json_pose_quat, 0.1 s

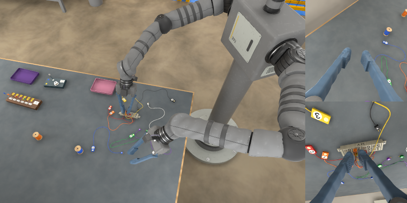R 703 10 38, 22 37 -90, -85 53 1, 11. L 732 318 187, 77 0 -64, 0 -100 0, 24. Camera 730 610 1016, -16 -52 -84, -95 31 -2
{"right": {"position": [0.703, 0.010, 0.038], "rotation": [0.192, -0.473, 0.853, 0.111], "gripper": 0.011}, "left": {"position": [0.732, 0.318, 0.187], "rotation": [0.001, -0.906, 0.000, -0.423], "gripper": 0.024}}

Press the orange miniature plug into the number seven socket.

{"right": {"position": [0.703, 0.010, 0.042], "rotation": [0.193, -0.473, 0.852, 0.112], "gripper": 0.013}}
